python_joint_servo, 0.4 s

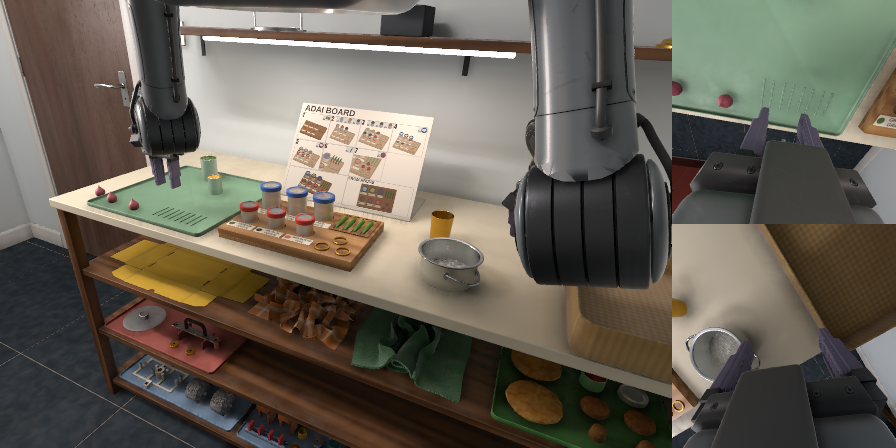R joints -30 13 14 124 -43 -74 64, 315 -336 958, 32 -13 -94, -39 -92 0, 94. L joints 4 4 53 87 -12 -93 -40, 309 571 900, 0 -1 -100, 2 -100 1, 42. Torso joints 617. Base. Camera -441 -271 1289, 82 38 -43, 43 -90 3
right.servo_j([-0.515, 0.221, 0.241, 2.171, -0.755, -1.283, 1.112])
right.gripper.move(0.094)
left.servo_j([0.066, 0.062, 0.931, 1.523, -0.206, -1.617, -0.701])
left.gripper.move(0.042)
torso.move(0.617)
base.move(0.000, 0.000, 0.000)

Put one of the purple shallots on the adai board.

right.servo_j([-0.515, 0.222, 0.240, 2.171, -0.754, -1.284, 1.113])
left.servo_j([0.065, 0.103, 0.934, 1.399, -0.205, -1.519, -0.707])
